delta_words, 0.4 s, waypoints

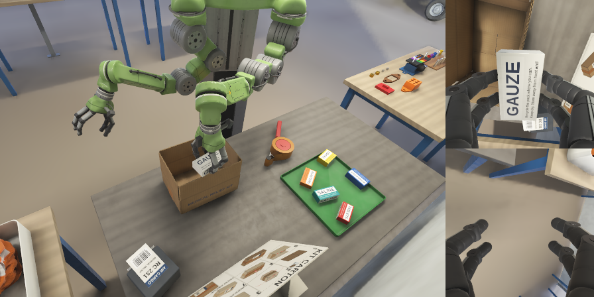R -472 710 719, -42 82 -39, -59 -57 -56, 86, tips 19 -51 147, 18 51 147, -18 51 146, -18 -51 147. L -2 635 525, 1 100 0, 66 -1 -75, 49, tips 18 32 146, 18 -33 146, -18 -33 146, -18 32 146. Base. Camera 910, 5 73 68, 100 -7 0

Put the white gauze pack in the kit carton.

R right 0 tipaway 0 close 1t500500500i500500500m500500500r500500500 L left 87 down 42 away 63 cw 12 tipleft 1 close 15t500492498i500514497m500512498r500488497 B500500500
